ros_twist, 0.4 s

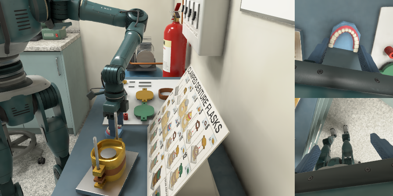R 378 -176 1225, 0 0 -100, 0 -100 0, 110. L 404 238 874, 0 -1 -100, -57 82 -1, 63. Base. Camera 1038 -150 1347, -69 58 -43, 65 76 0

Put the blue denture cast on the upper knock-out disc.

right_twist: {linear: {x: 0.000, y: 0.000, z: 0.000}, angular: {x: 0.00, y: 0.00, z: 0.00}}
right_gripper: {position: 0.110}
left_twist: {linear: {x: 0.006, y: -0.010, z: 0.058}, angular: {x: 0.00, y: 0.00, z: 0.00}}
left_gripper: {position: 0.053}
cmd_vel: {linear: {x: 0.000, y: 0.000}, angular: {z: 0.000}}
